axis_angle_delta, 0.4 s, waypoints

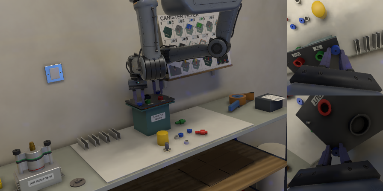R 426 -32 198, 1 0 -100, 48 88 0, 27. L 337 144 198, -1 0 -100, 48 88 0, 28. Base. Camera -977 865 651, 84 -48 -27, -52 -85 -9

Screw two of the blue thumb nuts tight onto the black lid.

right position: 2.3 -1.2 0.0; rotation: -0.11 -0.32 0.94 0.2; gripper: 2.7
left position: -2.3 1.1 0.0; rotation: 0.27 -0.96 0.04 0.2; gripper: 2.7
base: 0.0 0.0 0.0
